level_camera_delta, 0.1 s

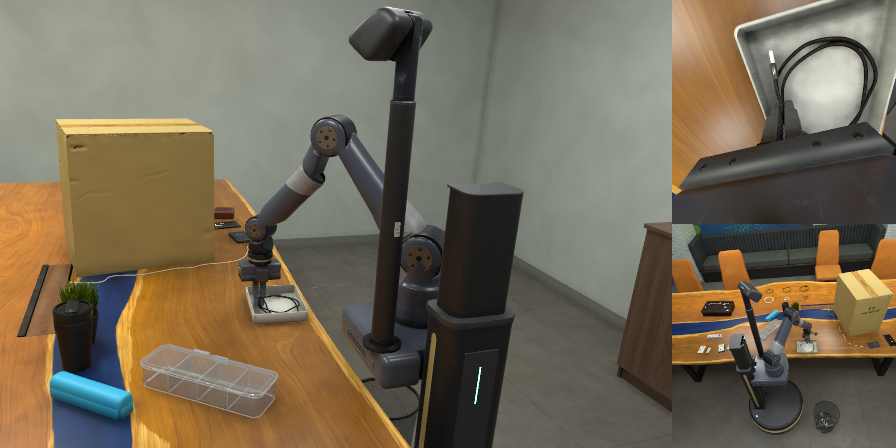R -180 706 1515, -1 100 0, 95 1 33, 6. Camera 1491, 2 29 96, 100 -6 0

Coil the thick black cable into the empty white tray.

R500500500500500500495
